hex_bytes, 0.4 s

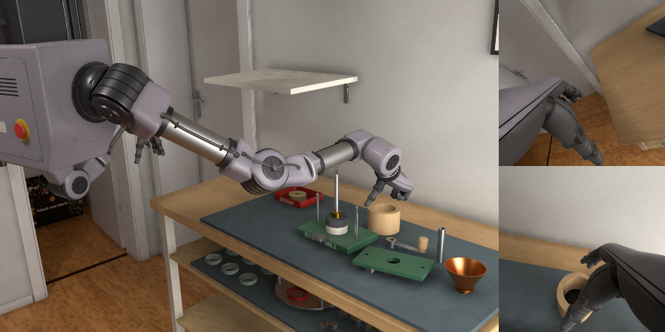R 355 534 1319, -21 90 38, 88 0 48, 96, tips 15 -12 123, 26 105 125, 5 106 126, -11 40 66, -27 38 59. L -384 490 1716, 0 100 0, -57 0 -82, 96, tips 15 12 123, 26 -105 124, 5 -106 125, -16 -106 122, -40 -102 103. Base. Camera 641, -2 30 95, 100 5 0

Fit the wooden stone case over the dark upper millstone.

7F18268197F6807832000800800800800800800800800800800800800800800800800800800800800800000800800800800800800800800800800800800800800800800800800
